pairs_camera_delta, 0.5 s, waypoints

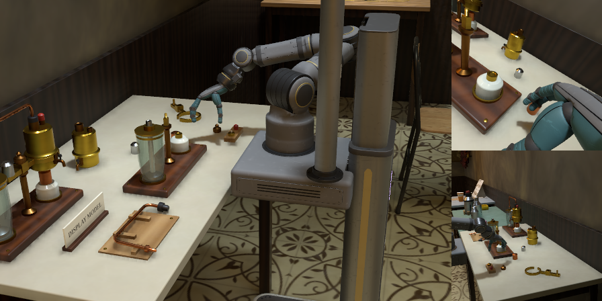R -58 -96 1837, -5 100 4, -99 -5 15, 68, tips 13 -1 105, 20 79 105, 5 80 105. Base. Camera 733, -3 -92 -40

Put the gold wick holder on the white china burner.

position x=+73 y=-7 z=+59 rotation rx=+17.2 ry=-7.9 rz=-6.0 grip=+1 thumb thumb_x=+0 thumb_y=+0 thumb_z=+0 index index_x=+0 index_y=+0 index_z=+0 middle middle_x=+0 middle_y=+0 middle_z=+0 | base forward=+1 left=+1 turn_left=+0.0
